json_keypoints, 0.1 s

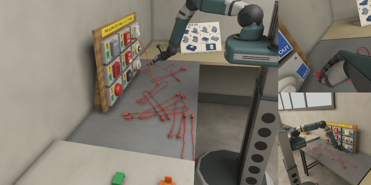R 684 -289 881, 76 26 -60, 16 -96 -21, 2, tips 15 35 124, 16 58 126, 6 45 63. Base. Camera 155 1236 1442, 34 -83 -45, -93 -36 -4
{"arm": {"points": [593.2, -319.8, 953.0, 682.6, -278.1, 883.8, 686.1, -299.0, 879.2], "thumb": [15.1, 35.0, 124.4], "index": [16.1, 58.2, 126.0], "middle": [6.1, 45.3, 63.3]}, "base": [0.0, 0.0, 0.000]}

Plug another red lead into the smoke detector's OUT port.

{"arm": {"points": [613.3, -324.3, 956.6, 701.6, -281.9, 886.5, 704.7, -301.0, 881.8], "thumb": [16.1, 42.4, 122.3], "index": [16.7, 50.1, 123.4]}}
